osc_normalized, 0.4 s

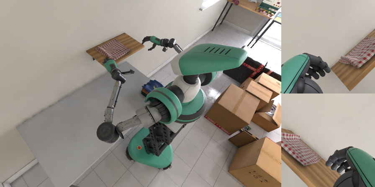R 522 -247 459, 55 23 -80, 74 31 60, 62, tips 15 8 124, 21 85 126, 4 86 125, -13 86 122, -28 88 109. L 509 152 461, 57 -18 -80, -76 25 -60, 62, tips 15 -9 124, 21 -85 125, 4 -85 125, -13 -86 121, -28 -88 109. Base. Camera -132 616 1225, 35 -48 -80, -71 -70 11

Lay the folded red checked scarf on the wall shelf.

done
